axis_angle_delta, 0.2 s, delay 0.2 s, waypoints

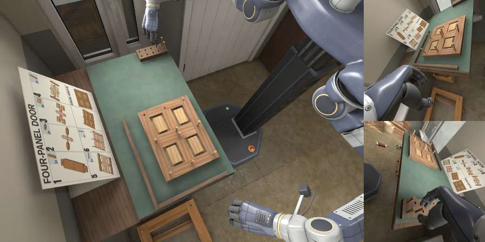R 406 -451 89, 0 0 -100, 50 87 0, 21, tips 15 29 124, 23 65 126, 7 65 125, -10 40 66, -21 39 59. L 434 384 143, 0 0 -100, -71 70 0, 45, tips 14 -17 125, 21 -78 126, 4 -77 126, -13 -78 122, -28 -80 109. Base. Camera 657 256 825, -23 -32 -92, -90 42 8

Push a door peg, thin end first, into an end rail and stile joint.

right position: -0.2 0.1 0.0; thumb: 0.0 0.0 0.0; ring: 0.0 0.0 0.0; little: 0.1 -0.1 -0.1
left position: 0.0 0.1 0.0; rotation: -0.53 -0.75 0.40 0.3; gripper: 4.5; thumb: 0.0 0.0 0.0; index: 0.0 0.0 0.0; middle: 0.0 0.0 0.0; ring: 0.0 -0.1 0.0; little: 0.0 0.0 0.0
base: 0.1 0.0 0.0
